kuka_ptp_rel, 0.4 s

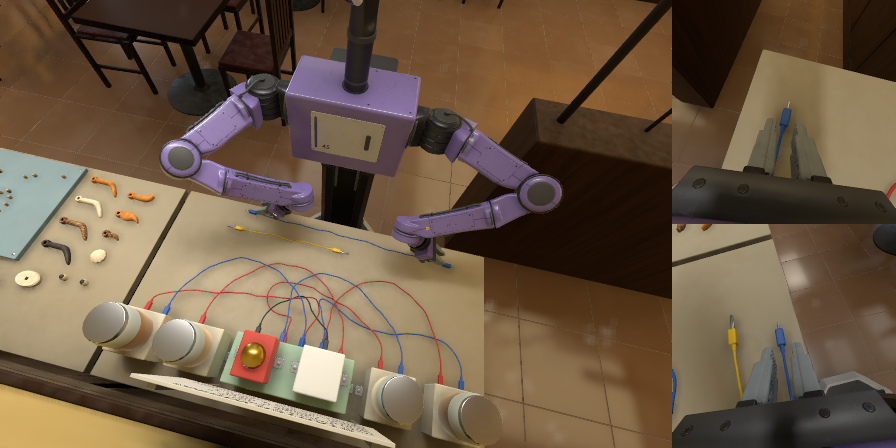R joints 90 33 50 135 -54 -132 71, 239 -249 53, -7 -70 -71, -100 10 0, 21. L joints 97 65 41 137 -80 -132 42, 280 376 50, -3 71 -71, 100 4 0, 21. Torso joints 820. Base. Camera 745 72 993, -47 -6 -88, -21 98 5

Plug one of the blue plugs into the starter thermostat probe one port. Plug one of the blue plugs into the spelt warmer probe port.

R: PTP_REL {A1 -0.36, A2 2.25, A3 -1.20, A4 0.50, A5 -2.36, A6 -0.83, A7 -0.73}
L: PTP_REL {A1 -0.36, A2 2.16, A3 -0.27, A4 -0.51, A5 -2.65, A6 0.82, A7 -2.56}
